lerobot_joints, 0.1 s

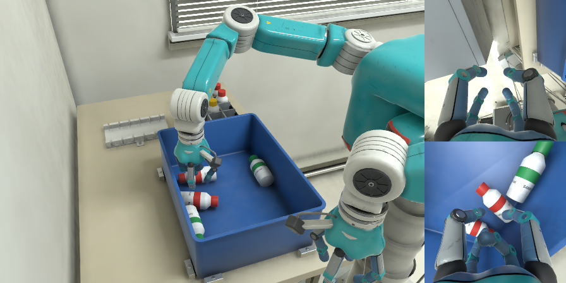R joints 95 58 -98 83 -74 73 -106, 539 -284 93, 0 1 -100, 83 -56 -1, 1, tips 0 -31 123, 25 0 123, 0 -17 79, -25 0 123. L joints 116 45 -101 89 -61 77 -15, 482 123 200, -1 1 -100, 27 -96 -1, 43, tips 0 28 123, 28 0 123, 0 -28 123, -28 0 123. Torso joints 389. Base. Camera 818 296 693, -40 -69 -60, -86 50 -1
{"right_j1.pos": 94.8, "right_j2.pos": 57.7, "right_j3.pos": -97.5, "right_j4.pos": 83.0, "right_j5.pos": -74.0, "right_j6.pos": 72.6, "right_j7.pos": -105.6, "right_grip.pos": 1, "right_thumb_x.pos": 0.0, "right_thumb_y.pos": -31.4, "right_thumb_z.pos": 123.4, "right_index_x.pos": 24.5, "right_index_y.pos": 0.0, "right_index_z.pos": 123.2, "right_middle_x.pos": 0.0, "right_middle_y.pos": -17.0, "right_middle_z.pos": 79.4, "right_ring_x.pos": -24.8, "right_ring_y.pos": 0.0, "right_ring_z.pos": 123.2, "left_j1.pos": 115.6, "left_j2.pos": 44.8, "left_j3.pos": -100.5, "left_j4.pos": 89.3, "left_j5.pos": -60.8, "left_j6.pos": 76.7, "left_j7.pos": -14.6, "left_grip.pos": 34, "left_thumb_x.pos": 0.0, "left_thumb_y.pos": 28.1, "left_thumb_z.pos": 123.0, "left_index_x.pos": 27.8, "left_index_y.pos": 0.0, "left_index_z.pos": 123.1, "left_middle_x.pos": 0.0, "left_middle_y.pos": -28.0, "left_middle_z.pos": 123.3, "left_ring_x.pos": -28.1, "left_ring_y.pos": 0.0, "left_ring_z.pos": 123.0, "t1.pos": 389.0, "forward.pos": 0.0, "left.pos": 0.0, "turn_left.pos": 0.0}

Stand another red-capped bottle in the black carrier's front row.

{"right_j1.pos": 94.6, "right_j2.pos": 57.6, "right_j3.pos": -97.8, "right_j4.pos": 85.5, "right_j5.pos": -74.9, "right_j6.pos": 71.4, "right_j7.pos": -102.9, "right_grip.pos": 1, "right_thumb_x.pos": 0.0, "right_thumb_y.pos": -31.2, "right_thumb_z.pos": 123.3, "right_index_x.pos": 24.5, "right_index_y.pos": 0.0, "right_index_z.pos": 123.1, "right_middle_x.pos": 0.0, "right_middle_y.pos": -16.9, "right_middle_z.pos": 79.4, "right_ring_x.pos": -24.9, "right_ring_y.pos": 0.0, "right_ring_z.pos": 123.2, "left_j1.pos": 115.5, "left_j2.pos": 44.8, "left_j3.pos": -100.5, "left_j4.pos": 89.3, "left_j5.pos": -60.8, "left_j6.pos": 76.7, "left_j7.pos": -14.6, "left_grip.pos": 34, "left_thumb_x.pos": 0.0, "left_thumb_y.pos": 27.9, "left_thumb_z.pos": 123.0, "left_index_x.pos": 28.1, "left_index_y.pos": 0.0, "left_index_z.pos": 123.0, "left_middle_x.pos": 0.0, "left_middle_y.pos": -28.1, "left_middle_z.pos": 123.3, "left_ring_x.pos": -28.0, "left_ring_y.pos": 0.0, "left_ring_z.pos": 123.1, "t1.pos": 389.0, "forward.pos": 0.0, "left.pos": 0.0, "turn_left.pos": 0.0}
